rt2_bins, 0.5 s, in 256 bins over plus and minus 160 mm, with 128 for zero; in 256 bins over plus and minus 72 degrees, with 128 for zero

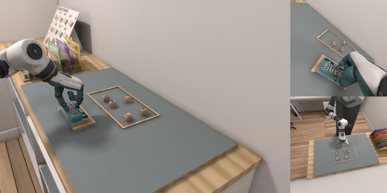R 398 -393 62, 0 1 -100, 90 -43 0, 10, tips 14 28 124, 15 63 124, 7 44 67, -10 42 60, -22 40 54. Base. Camera -60 -945 440, 77 46 -45, 52 -86 2

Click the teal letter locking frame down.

0 129 128 134 128 128 128 176 128 108 131 127 147 131 128 128 132 128 127 132 128 127 131 128 128 128
